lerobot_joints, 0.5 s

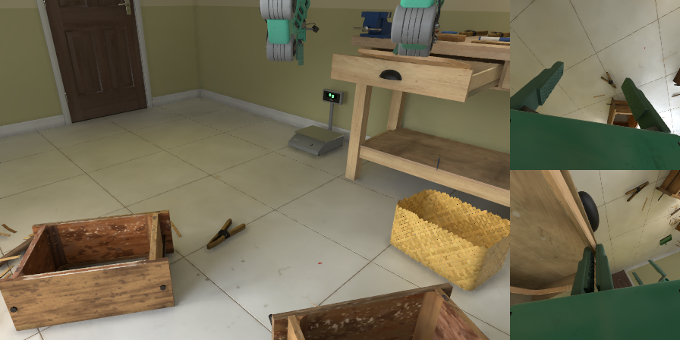R joints -13 -18 75 57 89 -149 5, 426 -32 849, -12 42 -90, -97 14 19, 6. L joints 25 -52 65 106 120 152 -136, 286 357 809, 8 -2 -100, -75 -66 -5, 104. Torso joints 173. Base. Camera -1170 -617 1067, 69 59 -43, 65 -76 0
{"right_j1.pos": -12.6, "right_j2.pos": -17.8, "right_j3.pos": 75.2, "right_j4.pos": 57.0, "right_j5.pos": 89.1, "right_j6.pos": -148.6, "right_j7.pos": 5.2, "right_grip.pos": 6, "left_j1.pos": 25.3, "left_j2.pos": -52.2, "left_j3.pos": 64.7, "left_j4.pos": 105.6, "left_j5.pos": 120.0, "left_j6.pos": 151.8, "left_j7.pos": -136.2, "left_grip.pos": 100, "t1.pos": 172.7, "forward.pos": 0.0, "left.pos": 0.0, "turn_left.pos": 0.0}

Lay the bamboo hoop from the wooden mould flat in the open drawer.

{"right_j1.pos": -10.5, "right_j2.pos": -0.4, "right_j3.pos": 54.0, "right_j4.pos": 54.5, "right_j5.pos": 71.7, "right_j6.pos": -129.7, "right_j7.pos": -16.2, "right_grip.pos": 0, "left_j1.pos": 25.3, "left_j2.pos": -52.2, "left_j3.pos": 64.8, "left_j4.pos": 105.5, "left_j5.pos": 120.0, "left_j6.pos": 151.9, "left_j7.pos": -136.4, "left_grip.pos": 100, "t1.pos": 172.7, "forward.pos": -0.2, "left.pos": 0.0, "turn_left.pos": 0.0}
